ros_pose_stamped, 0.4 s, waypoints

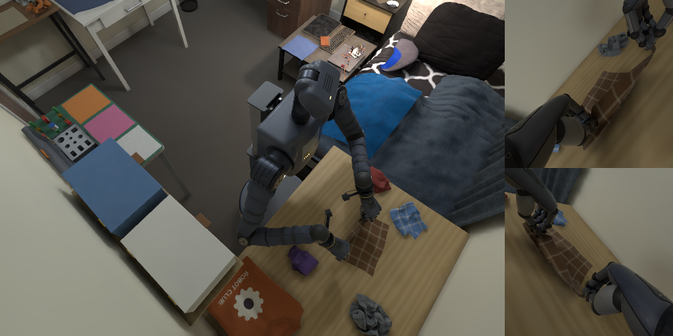R 443 -205 92, 5 2 -100, 95 31 5, 0, tips 14 52 119, 21 56 125, 4 54 124, -13 51 122, -27 53 109. L 468 6 61, 5 -1 -100, -92 38 -5, 0, tips 17 -52 120, 19 -58 126, 3 -52 124, -13 -49 121, -27 -51 109. Base. Camera 301 -566 1310, -29 33 -90, 79 62 -3
right_pose: {position: {x: 0.4434, y: -0.2053, z: 0.0916}, orientation: {x: 0.588, y: 0.809, z: 0.020, w: 0.014}}
right_gripper: {position: 0.0000}
right_thumb: {thumb_x: 0.0142, thumb_y: 0.0522, thumb_z: 0.1188}
right_index: {index_x: 0.0206, index_y: 0.0559, index_z: 0.1251}
right_middle: {middle_x: 0.0044, middle_y: 0.0539, middle_z: 0.1239}
right_ring: {ring_x: -0.0126, ring_y: 0.0506, ring_z: 0.1220}
right_little: {little_x: -0.0271, little_y: 0.0529, little_z: 0.1090}
left_pose: {position: {x: 0.4681, y: 0.0056, z: 0.0613}, orientation: {x: -0.557, y: 0.830, z: -0.020, w: 0.016}}
left_gripper: {position: 0.0000}
left_thumb: {thumb_x: 0.0165, thumb_y: -0.0516, thumb_z: 0.1200}
left_index: {index_x: 0.0185, index_y: -0.0580, index_z: 0.1263}
left_middle: {middle_x: 0.0033, middle_y: -0.0524, middle_z: 0.1243}
left_ring: {ring_x: -0.0129, ring_y: -0.0490, ring_z: 0.1214}
left_little: {little_x: -0.0272, little_y: -0.0513, little_z: 0.1091}
base: {forward: 0.0000, left: 0.0000, turn_left: 0.000}

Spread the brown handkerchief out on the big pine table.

right_pose: {position: {x: 0.4566, y: -0.2025, z: 0.0914}, orientation: {x: 0.587, y: 0.809, z: 0.021, w: 0.016}}
right_thumb: {thumb_x: 0.0185, thumb_y: 0.0687, thumb_z: 0.1097}
right_index: {index_x: 0.0200, index_y: 0.0402, index_z: 0.1184}
right_middle: {middle_x: 0.0049, middle_y: 0.0469, middle_z: 0.1207}
right_ring: {ring_x: -0.0127, ring_y: 0.0514, ring_z: 0.1220}
right_little: {little_x: -0.0270, little_y: 0.0529, little_z: 0.1090}
left_pose: {position: {x: 0.4740, y: 0.0081, z: 0.0620}, orientation: {x: -0.561, y: 0.828, z: -0.019, w: 0.017}}
left_thumb: {thumb_x: 0.0190, thumb_y: -0.0706, thumb_z: 0.1091}
left_index: {index_x: 0.0196, index_y: -0.0362, index_z: 0.1173}
left_middle: {middle_x: 0.0044, middle_y: -0.0455, middle_z: 0.1210}
left_ring: {ring_x: -0.0129, ring_y: -0.0488, ring_z: 0.1213}
left_little: {little_x: -0.0271, little_y: -0.0513, little_z: 0.1091}
